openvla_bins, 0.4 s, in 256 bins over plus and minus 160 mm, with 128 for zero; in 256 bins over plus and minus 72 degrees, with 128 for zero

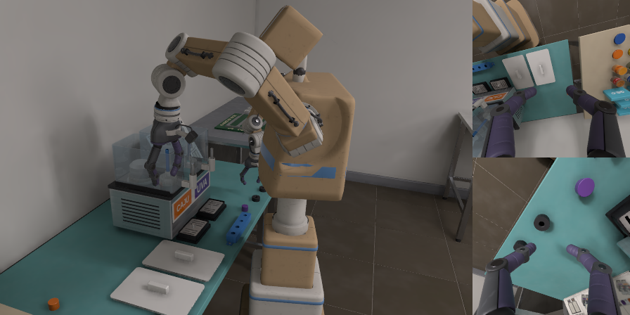R 73 111 1796, -9 80 59, -95 10 -29, 50, tips 0 -33 146, 0 33 147. L -176 43 943, -11 91 41, -50 30 -81, 48, tips 0 33 146, 0 -32 146. Base. Camera 868, 3 -93 -37

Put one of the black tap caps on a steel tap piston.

144 150 140 128 138 133 101 128 128 128 128 128 128 128 128 128 128 128 128 99 128 128 128 128 128 128 128 128 128
